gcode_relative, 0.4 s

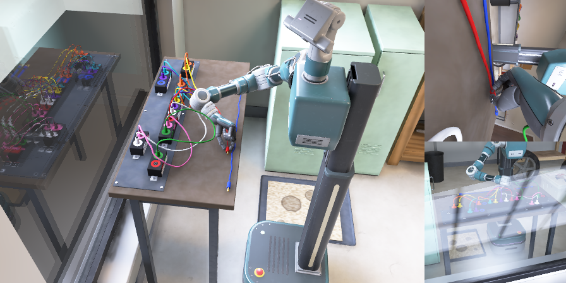R 322 -70 15, -14 75 -65, -99 -17 3, 0, tips 15 39 122, 19 62 125, 7 44 67, -10 40 59, -21 40 54. Base. Camera 196 1061 1120, 12 -72 -69, -99 -16 0

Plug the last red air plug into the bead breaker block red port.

G91 G1 X0.4 Y-0.4 Z-0.2
M100 (thumb) -0.5 1.1 -0.7
M100 (index) 0.1 -1.7 -0.1
M100 (middle) 0.1 1.1 -3.8
M100 (ring) 0.0 0.7 -1.4
M100 (little) -0.3 0.9 -2.0
